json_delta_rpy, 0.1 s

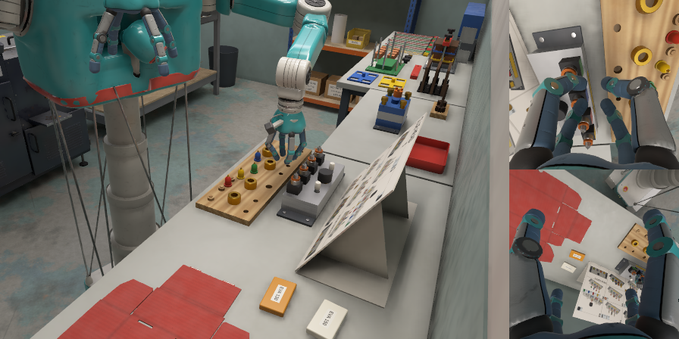R 417 -199 1242, 0 0 -100, 0 100 0, 126, tips 0 -73 123, 72 0 123, 0 72 123, -72 0 123. L 454 184 940, 1 0 -100, -59 -80 0, 27, tips 0 20 123, 20 0 123, 0 -20 123, -20 0 123. Base. Camera 1009 -571 1434, -57 65 -50, 73 68 6

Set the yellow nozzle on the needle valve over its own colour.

{"left": {"position": {"x": -21.4, "y": -1.8, "z": -4.3}, "rotation": {"roll": 0.0, "pitch": -0.1, "yaw": -5.2}}}
